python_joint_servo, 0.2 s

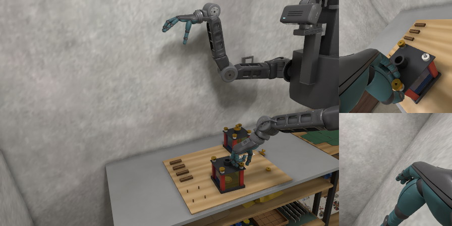R joints 88 13 -10 81 11 -94 8, 666 -286 709, 59 -6 -81, 80 -7 59, 96, tips 15 -12 123, 21 106 124, 4 106 125, -13 107 122. L joints 101 39 -120 113 51 -46 71, 523 82 146, -1 1 -100, -92 40 1, 32, tips 15 -24 125, 24 -70 125, 7 -70 125, -10 -40 66. Torso joints 359. Base. Camera 1069 879 830, -25 -88 -39, -94 31 -10
right.servo_j([1.533, 0.235, -0.167, 1.416, 0.184, -1.642, 0.138])
right.gripper.move(0.096)
right.move_thumb(0.015, -0.012, 0.123)
right.move_index(0.021, 0.106, 0.124)
right.move_middle(0.004, 0.106, 0.125)
right.move_ring(-0.013, 0.107, 0.122)
left.servo_j([1.762, 0.679, -2.094, 1.973, 0.888, -0.809, 1.235])
left.gripper.move(0.032)
left.move_thumb(0.015, -0.024, 0.125)
left.move_index(0.024, -0.070, 0.125)
left.move_middle(0.007, -0.070, 0.125)
left.move_ring(-0.010, -0.040, 0.066)
torso.move(0.359)
base.move(0.000, 0.000, 0.000)

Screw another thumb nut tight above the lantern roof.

right.servo_j([1.538, 0.235, -0.167, 1.411, 0.185, -1.642, 0.137])
left.servo_j([1.713, 0.576, -2.026, 1.967, 0.845, -1.166, 1.682])
left.move_thumb(0.016, -0.024, 0.124)
left.move_index(0.024, -0.071, 0.125)
left.move_middle(0.007, -0.071, 0.126)
torso.move(0.357)
